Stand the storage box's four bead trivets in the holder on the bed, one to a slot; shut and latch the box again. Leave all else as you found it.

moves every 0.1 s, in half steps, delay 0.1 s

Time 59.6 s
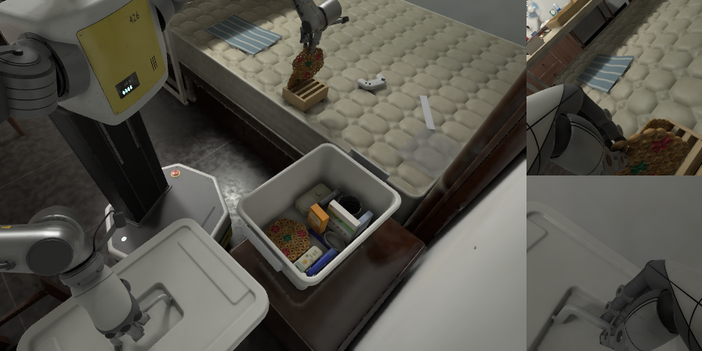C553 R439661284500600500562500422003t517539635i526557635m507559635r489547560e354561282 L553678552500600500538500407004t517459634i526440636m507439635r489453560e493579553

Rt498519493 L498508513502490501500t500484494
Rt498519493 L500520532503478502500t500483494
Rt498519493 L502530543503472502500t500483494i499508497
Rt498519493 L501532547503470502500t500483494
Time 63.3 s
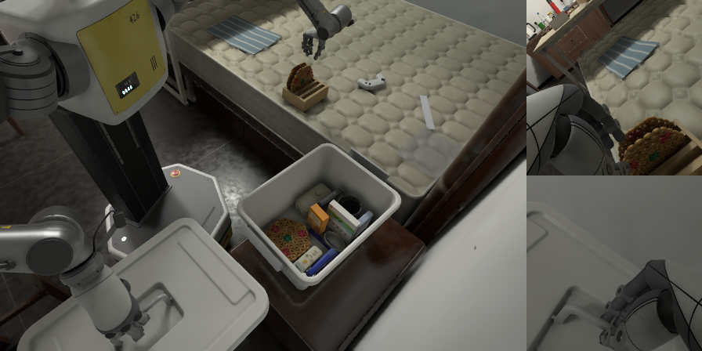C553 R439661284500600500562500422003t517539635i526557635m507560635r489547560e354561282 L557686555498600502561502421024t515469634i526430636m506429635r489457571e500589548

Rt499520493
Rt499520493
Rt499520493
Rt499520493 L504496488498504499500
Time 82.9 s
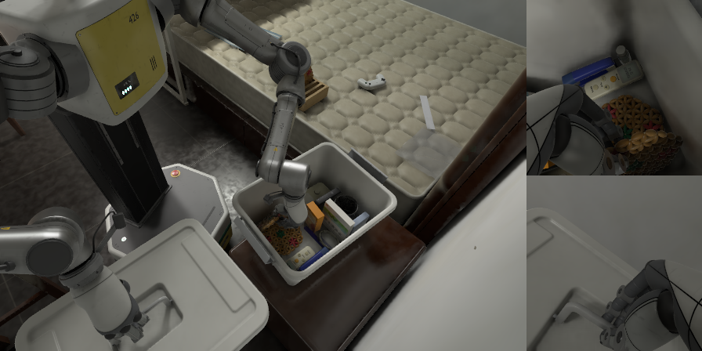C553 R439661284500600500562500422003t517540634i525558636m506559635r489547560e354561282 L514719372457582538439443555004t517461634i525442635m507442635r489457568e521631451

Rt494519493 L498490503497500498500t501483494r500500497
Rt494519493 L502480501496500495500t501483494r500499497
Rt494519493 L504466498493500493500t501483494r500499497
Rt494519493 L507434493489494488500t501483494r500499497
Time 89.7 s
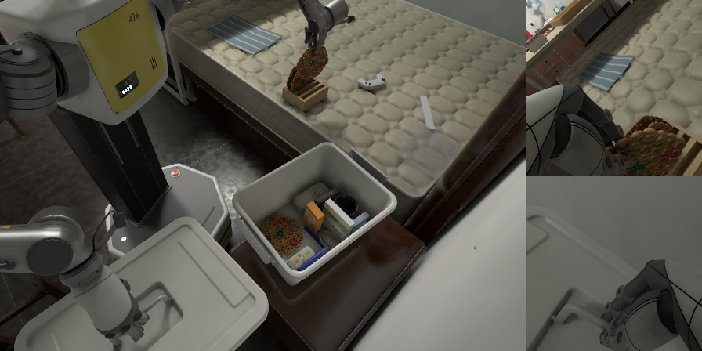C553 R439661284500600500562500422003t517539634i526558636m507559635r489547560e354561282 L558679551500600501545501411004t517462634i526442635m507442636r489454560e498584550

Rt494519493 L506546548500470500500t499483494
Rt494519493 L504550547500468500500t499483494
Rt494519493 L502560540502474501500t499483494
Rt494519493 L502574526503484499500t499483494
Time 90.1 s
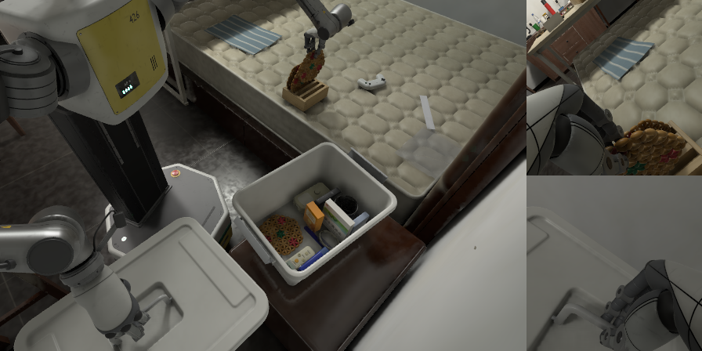C553 R439661284500600500562500422003t517539634i526558636m507559635r489547560e354561282 L559690560499600500564501423004t517462634i526442635m507442636r489454560e502594546

Rt494519493 L501580513503492499500t499483494e523560470
Rt494519493 L502576501503496499500t499483494e525560467
Rt494519493 L501564496503500502500t499483494e517554468
Rt494519493 L499554497t499483494e515548471
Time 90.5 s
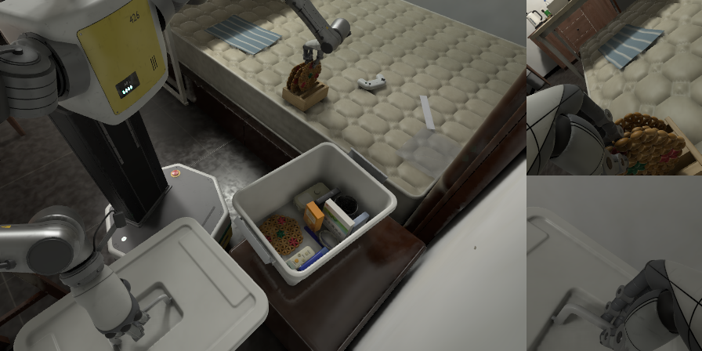C553 R439661284500600500562500422003t517539634i526558636m507559635r489547560e354561282 L560706562498600502568503427004t517462634i526442635m507442636r489454560e506606540

Rt494519493 L497542501t499483494
Rt494519493 L496528502499500497500t499483494
Rt494519493 L496518502498500496500t499491497i499504499m499505498
Rt494519493 L495510504t500499500i500501500m500499500
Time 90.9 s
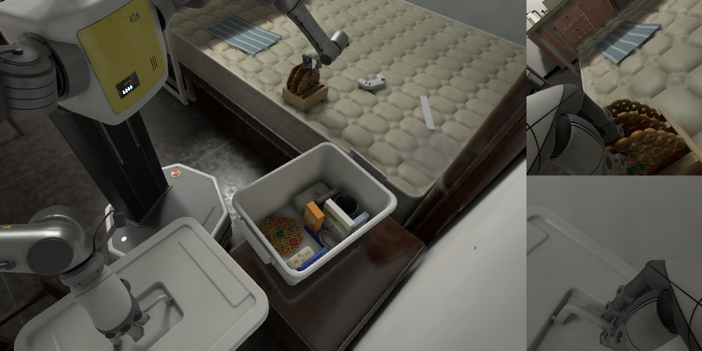C553 R439661284500600500562500422003t517539634i526558636m507559635r489547560e354561282 L560714562498600502568503426004t517462634i526442635m507443635r489454560e507611537

Rt494519493 Lt500500499i500499500
Rt494519493 L495504504t500499500m500497500
Rt494519493 L494500505498500496500t500499500i500498500
Rt494519493 L492492509493500493500t500499500i500498500m500496501
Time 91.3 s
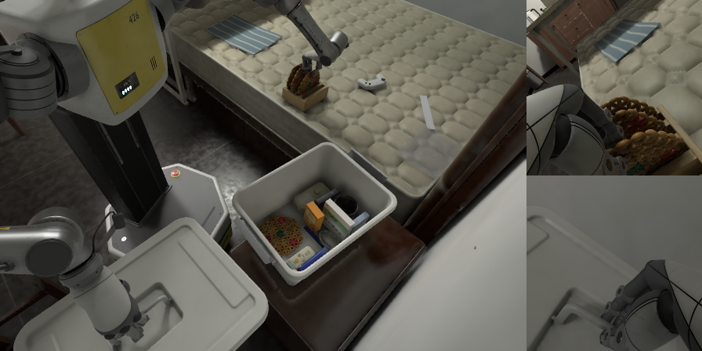C553 R439661284500600500562500422003t517539634i526558636m507559635r489547560e354561282 L560714562498600502568503426007t516465635i526442635m507443635r489454560e507611537

Rt494519493 L485486514488500489500t500502499i500495500m501491501
Rt494519493 L480482518485500487500t500502499m501490501
Rt494519493 L480470518486500488500t500500499i500499500m501492501
Rt494519493 L488446511t500503500i500495500m500488502r500501503
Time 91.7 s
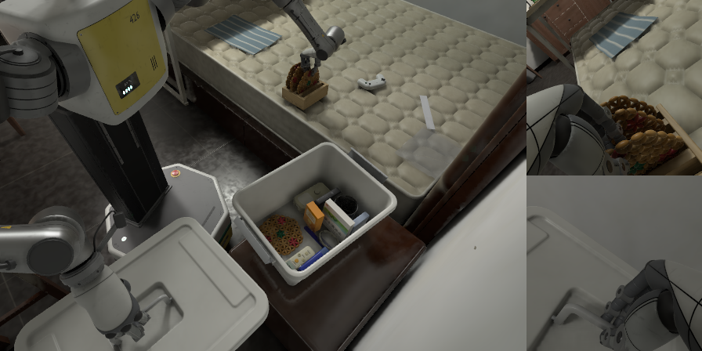C553 R439661284500600500562500422003t517539634i526558636m507559635r489547560e354561282 L558712564505600495568493427013t516467634i526437635m507439634r489454560e502604545

Rt494519493 L496422495500500500500t499505500i500493500m500484501r500502506
Rt494519493 L505406472505502506500t499504500m499484501r500503507
Rt494519493 L517406446509508508500t500501500m499497500r500502507
Rt495519493 L531422424508516506500m500504500r500501505
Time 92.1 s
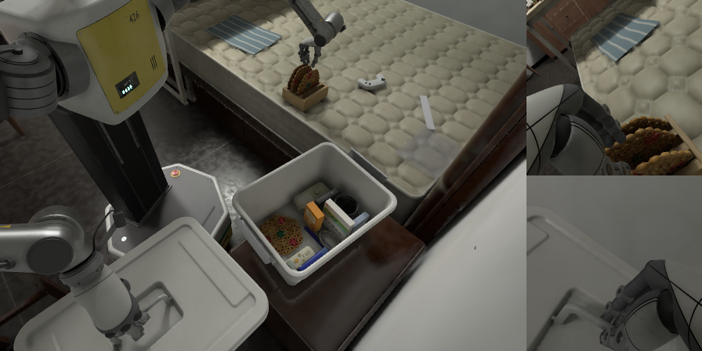C553 R439661284500600500562500422003t517539634i526558636m507559635r489547560e354561282 L558696562504600496567494426028t515471634i526430635m507423635r489456567e500593548

Rt495519493 L531448427505518503500m500506500
Rt495519493 L517476454502512504500r500500502
Rt495519493
Rt495519493i497490495
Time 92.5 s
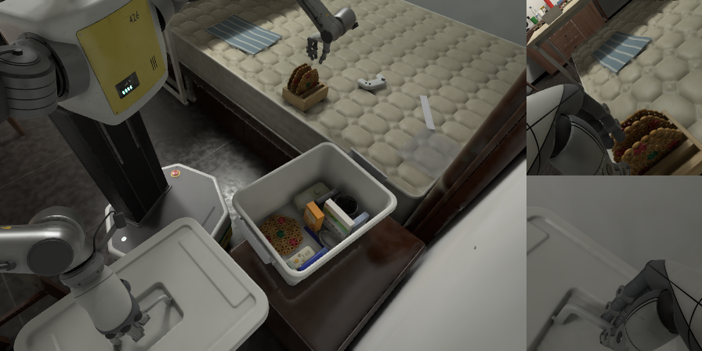C553 R439661284500600500562500422003t517539634i526558636m507559635r489547560e354561282 L562687550501600499559499420024t515470634i526430635m507429635r489457571e503592545

Rt495519493
Rt495519493 L507494483498506499500
Rt495519493 L525488442500518500500
Rt495519493 L542484407501530498500e535508466
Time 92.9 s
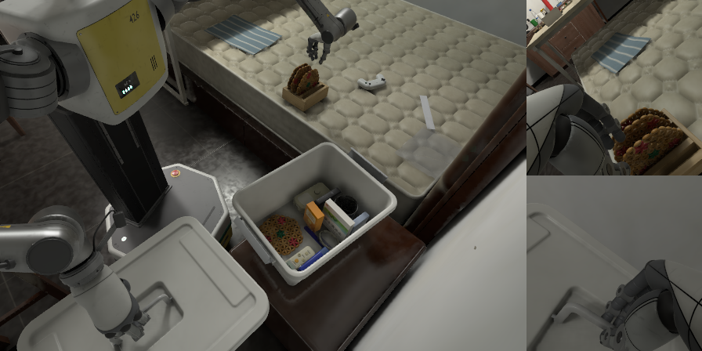C553 R439661284500600500562500422003t517540634i526558635m507559635r489547560e354561282 L564687548501600499557498418024t515470634i526430635m507429635r489457571e504592544

Rt495519493i497489496 L547484394501534498500
Rt495519493 L547482396500534500500
Rt495519493 L547484396500534500500
Rt495519493 L545484395500534500500
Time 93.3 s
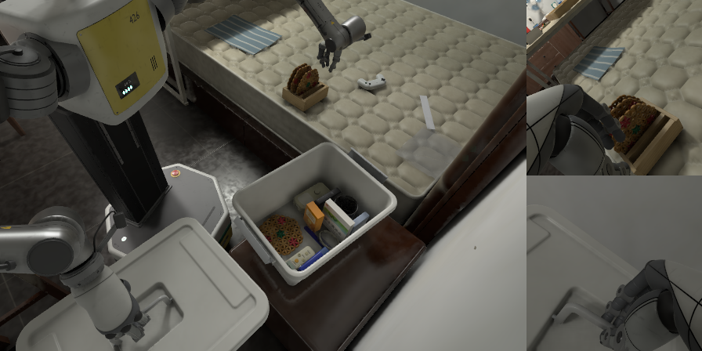C553 R439661284500600500562500422003t517540634i525558635m507559635r489547560e354561282 L573684527500600499536499407024t515470634i526430635m507429635r489457571e512595536

Rt495519493 L542484393500536500500
Rt494519493 L538484392500538500500
Rt494519493 L531486395500538500500e532508449
Rt494519493 L524486395498538499500e527504453
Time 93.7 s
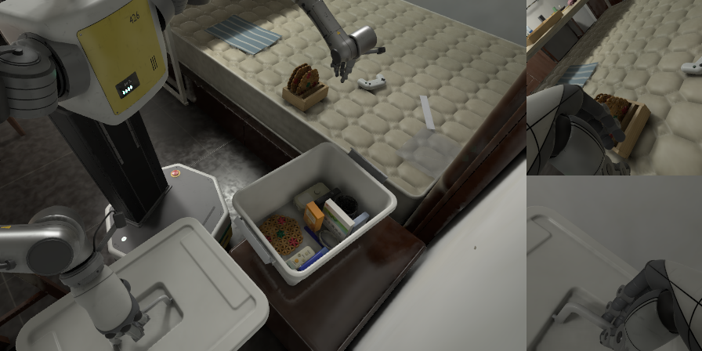C553 R439661284500600500562500422003t517540634i525558636m507559635r489547560e354561282 L582681504500600500511500401024t515470634i526430635m507429635r489457571e519597526

Rt495519493 L516486399498540499500e524506458
Rt494519493 L509488402498540499500e524504458
Rt494519493 L504492406499540502500
Rt494519493 L498490408499540502500
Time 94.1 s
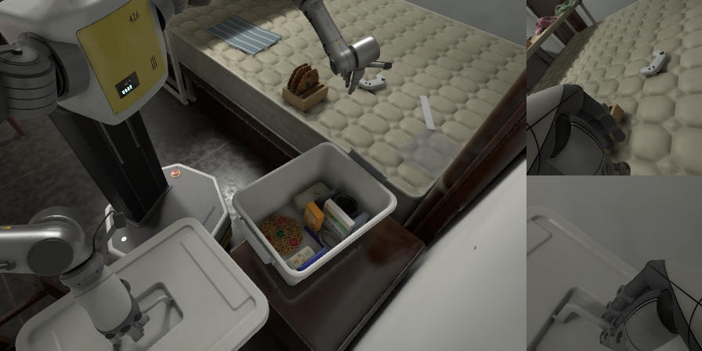C553 R439661284500600500562500422003t517540634i525558636m507559635r489547560e354561283 L585679484499600499483499401024t515470634i526430635m507429635r489457571e523598518

Rt494519493 L492490412497538501500
Rt494519493 L487492413497538501500
Rt494519493 L485492417497540501500
Rt494519493 L479494418498540503500e511498474
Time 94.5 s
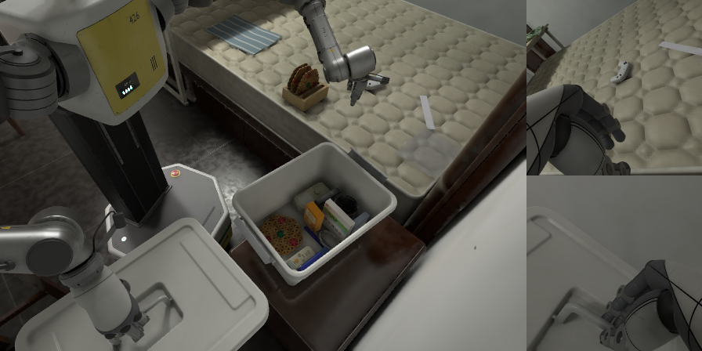C553 R439661284500600500562500422003t517540634i525558636m507559635r489547560e354561283 L584677465498600499456498410024t515470634i526430635m507429635r489457571e526599512

Rt494519493 L476494423498540503500e512496472
Rt494519493 L471494422497540501500
Rt494519493 L467496424496538502500
Rt494519493 L466496426496538502500
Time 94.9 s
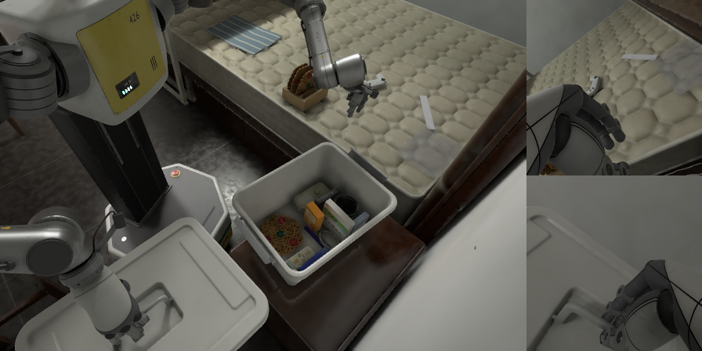C553 R439661284500600500562500422003t517540634i525558636m507559635r489547560e354561282 L579676448497600499432497426024t515470634i526430635m507429635r489457571e527599507

Rt494519493 L463496426498540503500
Rt494519493 L461496429498540503500e509500472
Rt494519493 L460496428496538502500e509498472
Rt494519493 L460496428496538502500e508500474
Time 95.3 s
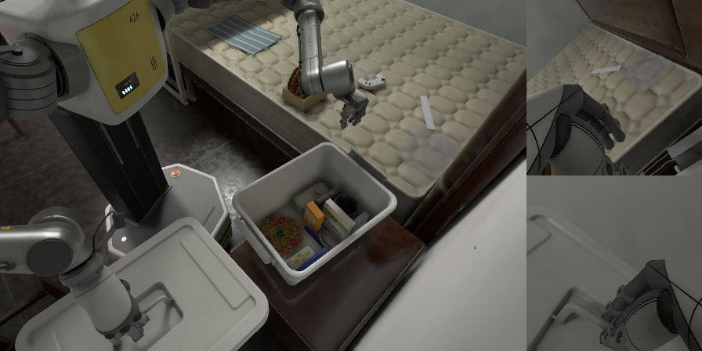C553 R439661284500600500562500422003t517540634i525558636m507559635r489547560e354561282 L571676433494600499415494448024t515470634i526430635m507429635r489457571e529599502

Rt494519493 L460496428498540503500e508504471
Rt494519493 L460496428498540503500e508504467
Rt494519493 L460498428498540503500e507506468
Rt494519493 L461502429498538503500e508506464
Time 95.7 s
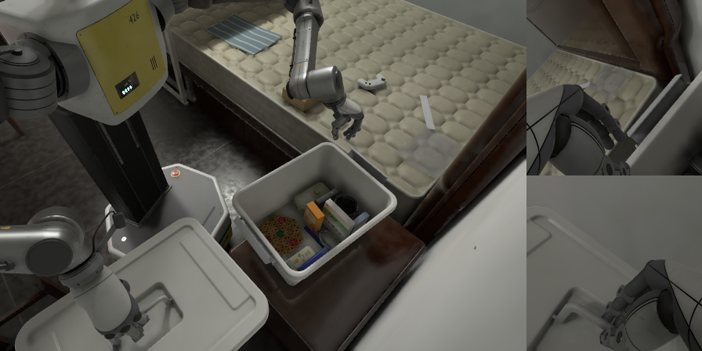C553 R439661284500600500562500422003t517540634i525558636m507559635r489547560e354561282 L563675418492600500404492474024t515470634i526430635m507429635r489457571e531599496

Rt494519493 L463504431498538503500
Rt494519493 L462510432499540504500
Rt494519493 L462514432501540506500
Rt494519493 L463518433501538506500
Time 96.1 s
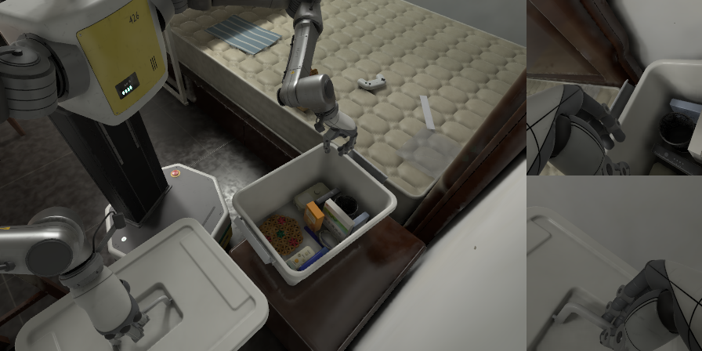C553 R439661284500600500562500422003t517540634i525558636m507559635r489547560e354561282 L555677403489599503401489502024t515470634i526430635m507429635r489457571e532601488

Rt494519493 L464522432503538507500e505510447
Rt494519493 L466528433504540508500e504508442
Rt494519493 L465532435504540508500e501512442
Rt494519493 L467536436504538508500e498518440
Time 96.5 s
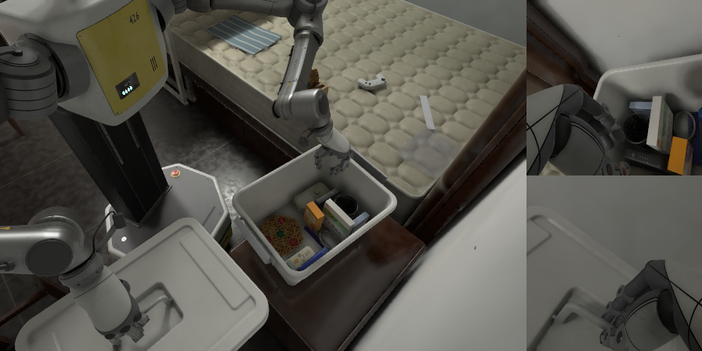C553 R439661284500600500562500422003t517540634i525558636m507559635r489547560e354561283 L548682389486599510406484529024t515470634i526430635m507429635r489457571e533603477

Rt494519493 L467542438506538509500e495520436
Rt494519493 L469548440509538508500
Rt494519493 L467554438509538508500
Rt494519493 L469566442507536507500
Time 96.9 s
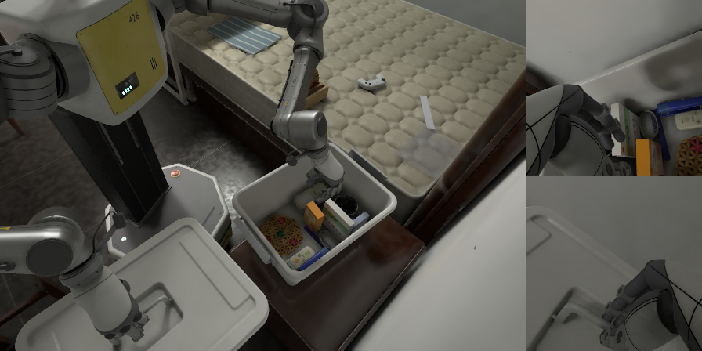C553 R439661284500600500562500422003t517540634i525558636m507559635r489547560e354561282 L541692376484597520418476552024t515470634i526430635m507429635r489457571e531608463

Rt494519493 L474584450505530506500
Rt494519493 L481600465504522505500e472558439
Rt494519493 L486610481501512503500e469566454
Rt494519493 L496612492500506500500e464570468
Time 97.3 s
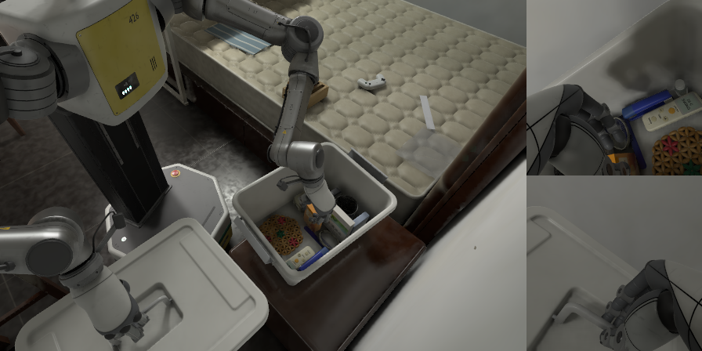C553 R439661284500600500562500422003t517540634i525558636m507559635r489547560e354561282 L536710367484595528431469565024t515470634i526430635m507429635r489457571e526618451

Rt494519493 L497616501e459580472
Rt494519493 L499594504e463566479
Rt494519493 L499550504
Rt494519493
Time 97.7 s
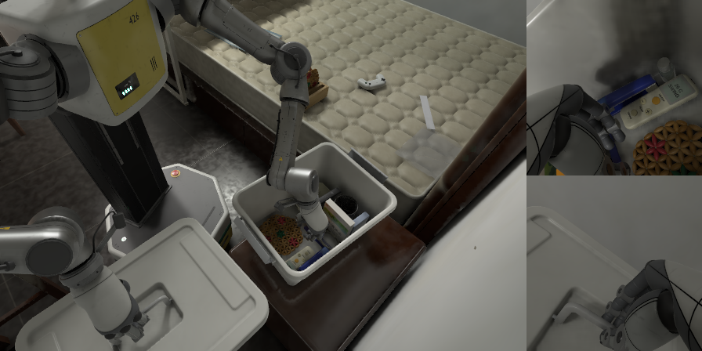C553 R439661284500600500562500422003t517540634i525558636m507559635r489547560e354561283 L536731366484594529433468567024t515470634i526430635m507429635r489457571e519631446

Rt494519493
Rt494519493
Rt494519493
Rt494519493i498490496
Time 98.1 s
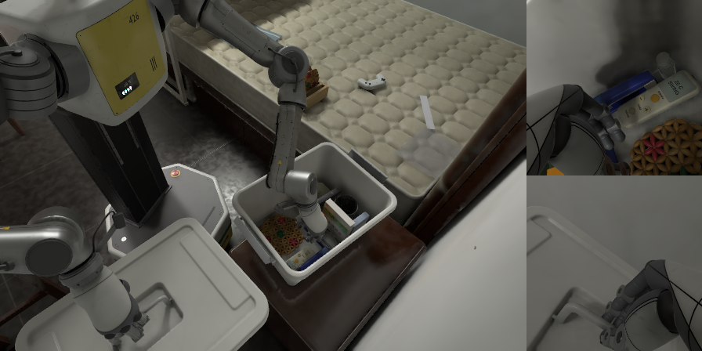C553 R439661284500600500562500422003t517540634i525558636m507559635r489547560e354561283 L536731366484595528432469566024t515470634i526430635m507429635r489457571e519631447

Rt494519493 L501498503
Rt494519493 L502498504
Rt494519493
Rt494519493
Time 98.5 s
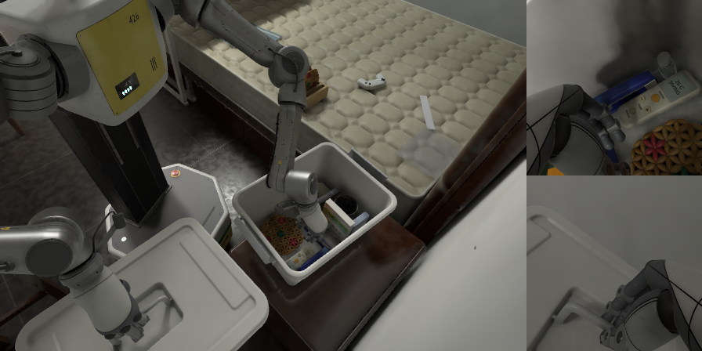C553 R439661284500600500562500422003t517540634i526558636m507559635r489547560e354561283 L536731366484595528432469566024t515470634i526430635m507429635r489457571e519631447

Rt494519493
Rt494519493 L499502502
Rt494519493 L500524500
Rt494519493 L500550500
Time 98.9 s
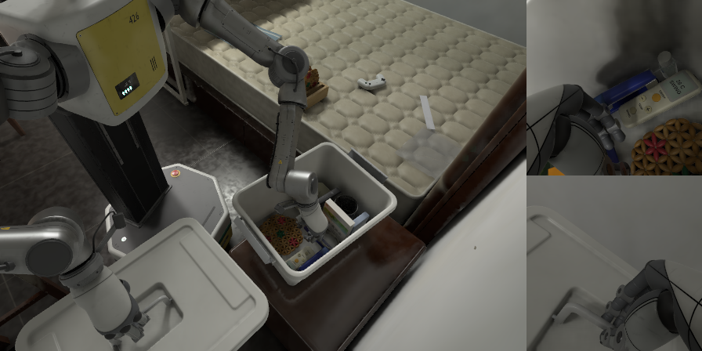C553 R439661284500600500562500422003t517540634i526558636m507559635r489547560e354561283 L536732366484595528432469566024t515470634i526430635m507429635r489457571e518632446

Rt494519493 L499552502
Rt494519493 L496536502
Rt494519493 L489518505
Rt494519493 L484506509498500499500
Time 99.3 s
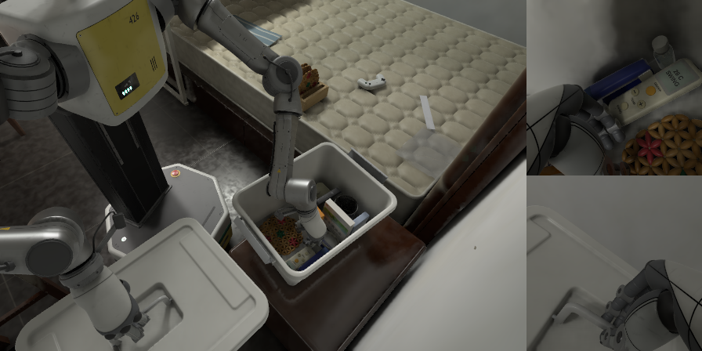C553 R439661284500600500562500422003t517540634i526558636m507559635r489547560e354561283 L536741366484595528432469566024t515470634i526431635m507429635r489457571e514638444

Rt494519493 L480500511i500499500
Rt494519493 L479498510e503498507
Rt494519493 L482498498500512500500
Rt494519493 L486498481500524500500
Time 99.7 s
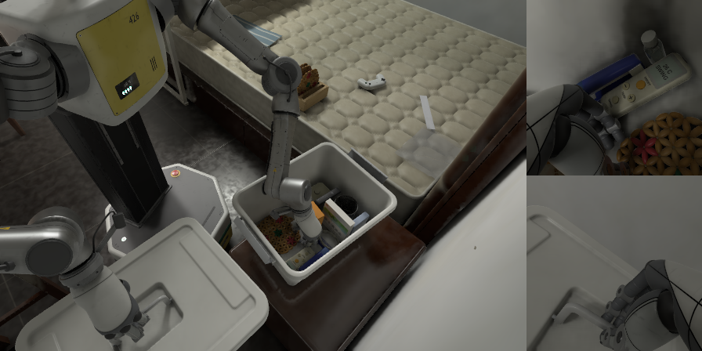C553 R439661284500600500562500422003t517540634i526558636m507559635r489547560e354561282 L532742368485595528432469567024t515470634i526430635m507429635r489457571e515638446

Rt494519493 L487498474500532500500
Rt494519493 L483498476500532500500i499499501
Rt494519493 L481498489499522502500
Rt494519493 L481500504m501494501
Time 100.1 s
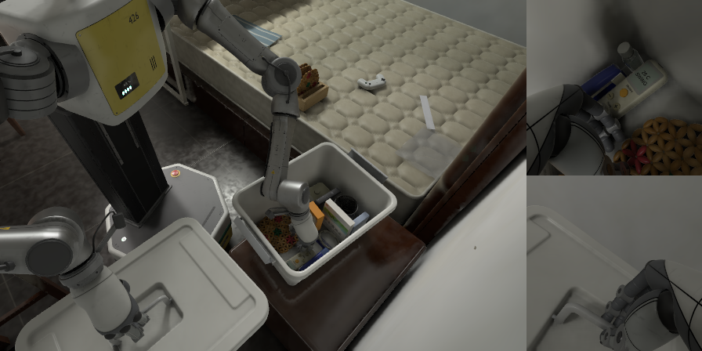C553 R439661284500600500562500422003t517540634i526558636m507559635r489547560e354561282 L530741363491595531448469579022t515470634i525429636m506434634r489457571e514637442

Rt494519493 L488500511m501494502
Rt494519493 L493500507500500500500i501501499m501495501
Rt494519493
Rt494519493 Li501503499m500499500
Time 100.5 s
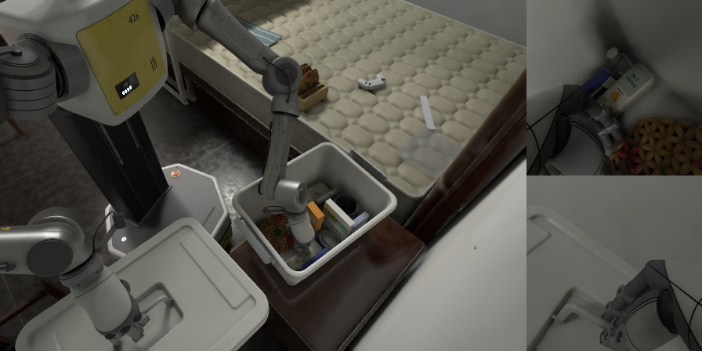C553 R439661284500600500562500422003t517540634i526558636m507559635r489547560e354561282 L528741363492595530449470581026t515470634i525427636m507429635r489457571e514637443

Rt494519493 Li500504499
Rt494519493 L497500505
Rt494519493 L497498505501498503500i500505499
Rt494519493 L498494506502500508500
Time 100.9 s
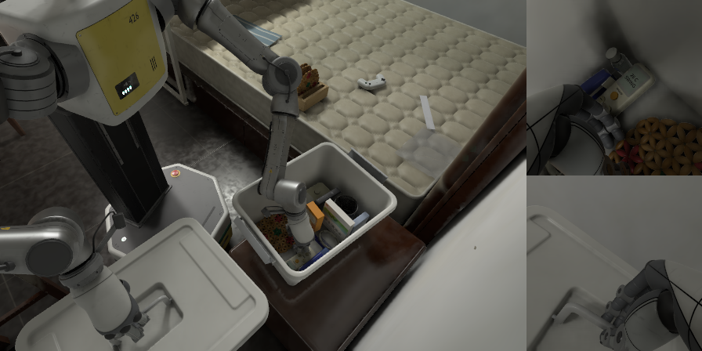C553 R439661284500600500562500422003t517540634i526558636m507559635r489547560e354561282 L528741364491595530449470580026t515470634i526427636m507428635r489457571e515637444

Rt494519493 L500488507501502513500i500506499m499500500
Rt494519493 L503480507498506518500m500501500
Rt495519493 L503474507497508522500i499507499
Rt495519493 L504468508497508529500i499507499m500501500e516464494
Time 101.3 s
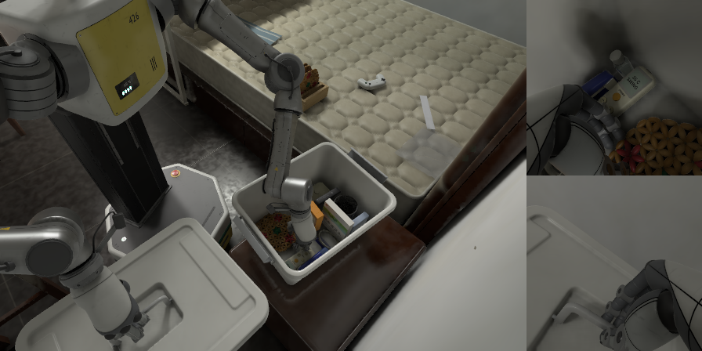C553 R439661284500600500562500422003t517540634i526558636m507559635r489547560e354561282 L528738364481594530455465582025t515470634i527428636m507429635r489457571e517633444

Rt495519493 L503466509496508534500e515468493
Rt495519493 L505464511495506535500i499507499e509480494
Rt495519493 L501466513497506537500i499506499e501496496
Rt495519493 L498468513496504538500e495508494
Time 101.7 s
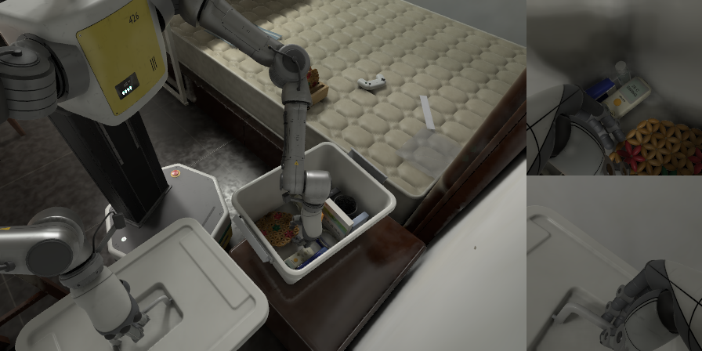C553 R439661284500600500562500422003t517540634i526558636m507559635r489547560e354561282 L528731365461587528469458585024t515470634i526430636m507429635r489457571e519628444

Rt495519493 L495472514494504540500i498506498
Rt495519493 L494476515493500539500
Rt495519493 L493480517489494536500i499504498
Rt495519493 L492486519490484529500
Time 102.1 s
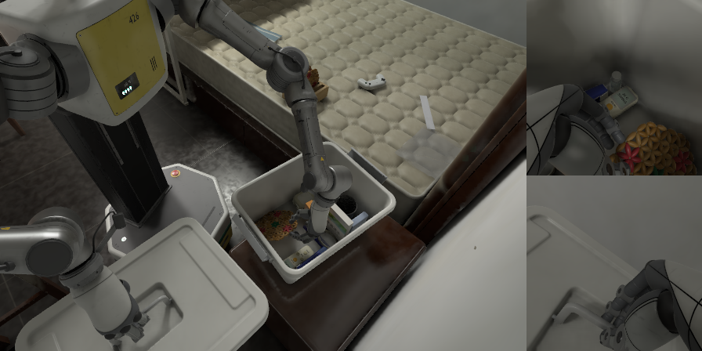C553 R439661284500600500562500422003t517540634i526558636m507559635r489547560e354561283 L527726367439575523480457588023t515470634i525432635m507429635r489457571e518632444

Rt495519493 L491490520491476523500i500502499
Rt495519493 L490494518495468514500i500502500
Rt495519493 L490498515498464506500i500502500
Rt495519493 L488500511503462499500e522480552
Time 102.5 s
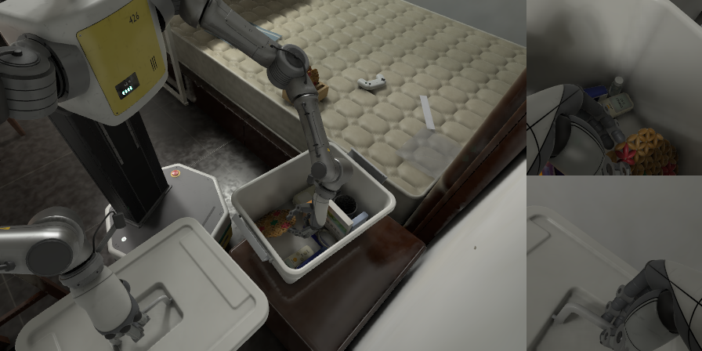C553 R439661284500600500562500422003t517540634i526558636m507559635r489547560e354561283 L525724369428569506467458584024t515470634i526431635m507429635r489457571e520633456

Rt495519493 L488502506506460495500i500502500
Rt495519493 L489500505514462490500i499502500
Rt495519493 L489500502519468486500i499501500
Rt495519493 L488498499526476484500
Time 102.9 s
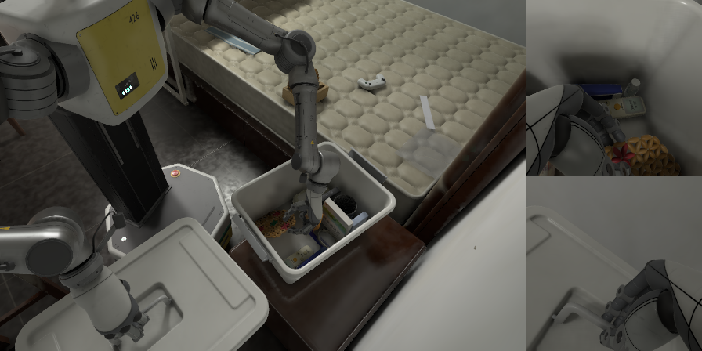C553 R439661284500600500562500422003t517540634i526558636m507559635r489547560e354561282 L524724369432573494444454569024t515470634i526431635m507428636r489457571e526623459

Rt495519493 L485500497530486482500
Rt495519493 L488500496534496479500m500502499
Rt495519493 L488502496535504478500m500503499
Rt495519493 L489502498530508482500m500504499
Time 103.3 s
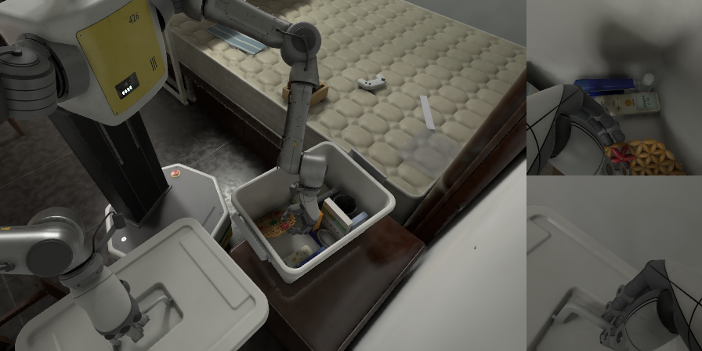C553 R439661284500600500562500422003t517540634i526558636m507559635r489547560e354561282 L522725368443582508434449555024t515470634i525431635m507429635r489457571e526615449

Rt495519493 L491500499522510486500i500499500m500501500
Rt495519493 L492498502518510488500e489484453
Rt495519493 L492498502516510487500m500499500
Rt495519493 L493496500511508491500i501499500
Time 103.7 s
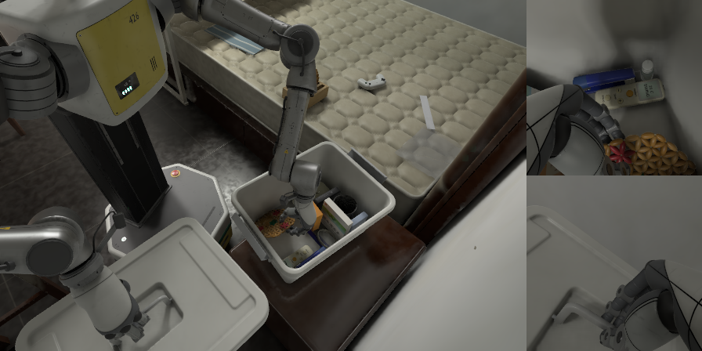C553 R439661284500600500562500422003t517540634i526558636m507559635r489547560e354561282 L521725369452584523433447552024t515470634i525430635m507430635r489457571e524612440

Rt495519493 L496498499
Rt495519493
Rt495519493
Rt495519493 Li500501500m500501500
Rt495519493 L494496501502508497500t501497500i500504500m500505500
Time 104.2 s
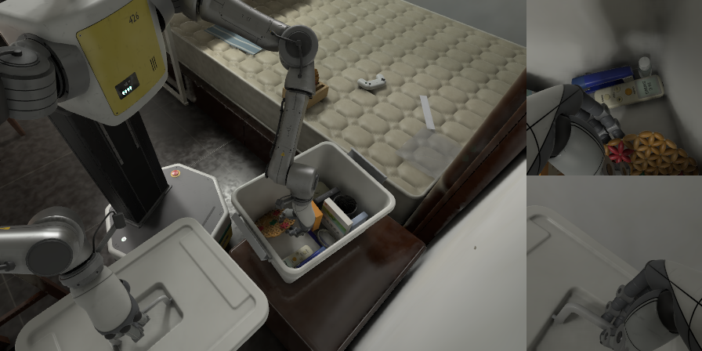C553 R439661284500600500562500422003t517540634i526558636m507559635r489547560e354561282 L521725369453585526433447552025t515470634i526429635m507429635r489457571e524611438

Rt495519493 L490494500505518493500t501496500i500505500
Rt495519493 L484494499506524492500i500505500m500505500
Rt495519493 L483494500505524493500t500497501i500505500m500505500
Rt495519493 L483492507506516499500t500497501i500505500m500505500
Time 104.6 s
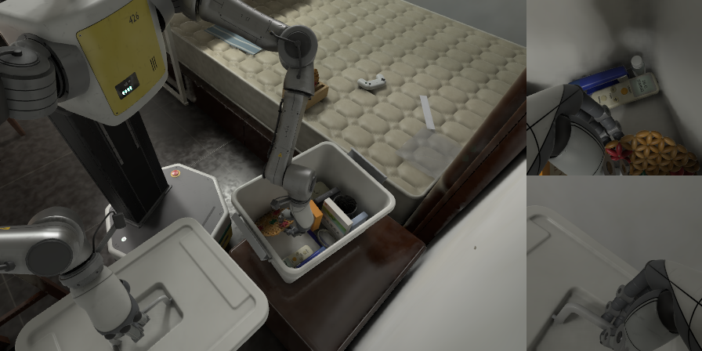C553 R439661284500600500562500422003t517540634i526558636m507559635r489547560e354561282 L519725368461586534438448559016t516466634i526435635m507434636r489457571e523610435

Rt495519493 L484488516509508504500t501496500i500505500m500506500
Rt495519493 L482486519508502506500t501494500i500505500m500506500
Rt495519493 L481484521505500506500t501494500i500505500m500506500
Rt495519493 L485486519t500499500m500502499
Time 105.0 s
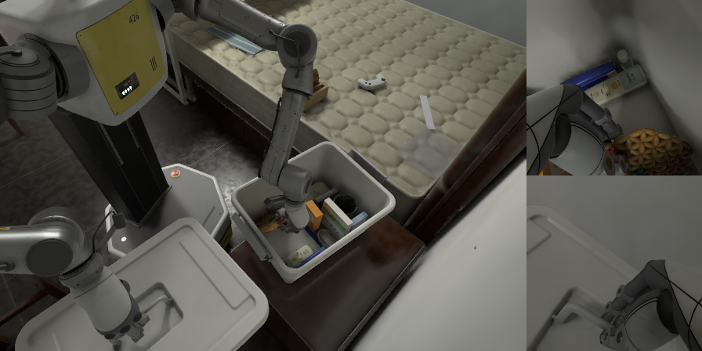C553 R439661284500600500562500422003t517540634i526558636m507559635r489547560e354561282 L516723371461583540442444559006t516462635i526440636m507440636r489457571e523607435

Rt495519493 L488488514t501494497i499503498m500504497r500500499
Rt495519493 L492492509t501487495i498505497m499507496r500500497
Rt495519493 L493492507t502481493i498506497m499508496
Rt495519493 Lt502482494r500500497
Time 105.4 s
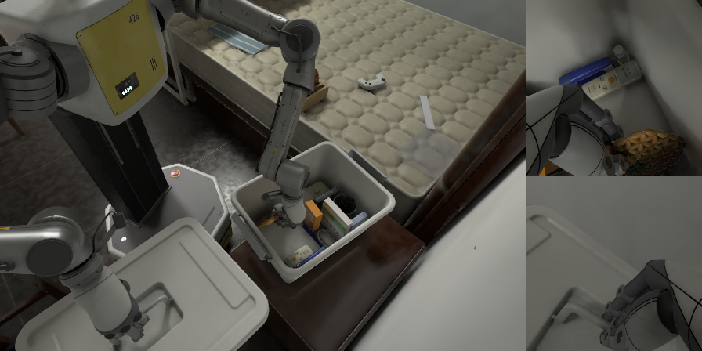C553 R439661284500600500562500422003t517540634i526558636m507559635r489547560e354561282 L514721373460582540443443559004t517462634i526442635m507441635r489457569e524606437

Rt495519493 L497494505t502483494i498507497r500500497e499492494
Rt495519493 L498492503t501483494m500508496r500500497
Rt495519493 L498490503498500499500t501483494r500499497
Rt495519493 L502482501496500495500t501483494r500499497
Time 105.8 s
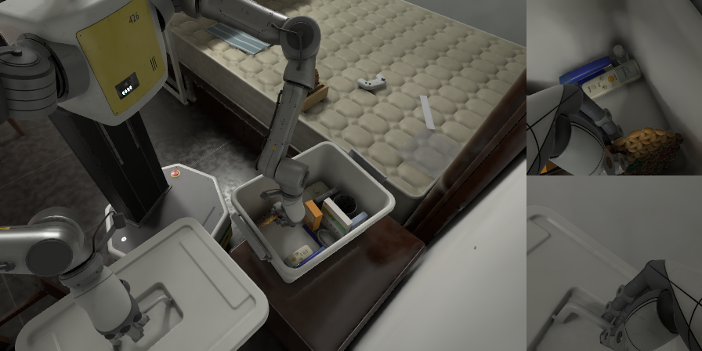C553 R439661284500600500562500422003t517540634i526558636m507559635r489547560e354561282 L513720374460582540443443559004t517461634i525441635m507441635r489457566e525604437

Rt495519493 L504468498493500493500t501483494r500499497
Rt495519493 L506436495489494488500t501483494r500499497
Rt495519493 L509404494484486481500t501483494
Rt495519493 L511394498484476481500t501483494r500499498
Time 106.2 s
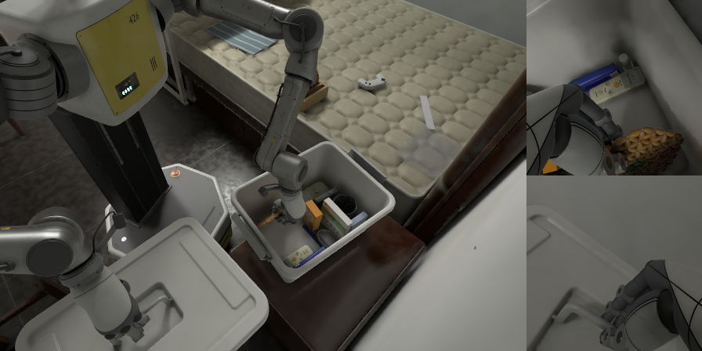C553 R439661284500600500562500422003t517540634i526558636m507559635r489547560e354561282 L515711373465587534437451560004t517461634i525441635m507441635r489455562e528595442

Rt495519493 L514404507487470484500t501483494r500499499e516438537
Rt495519493 L517418514492464487500t501483494r500498499
Rt495519493 L516424519497462491500t501483494
Rt495519493 L515430520497462493500t501483494
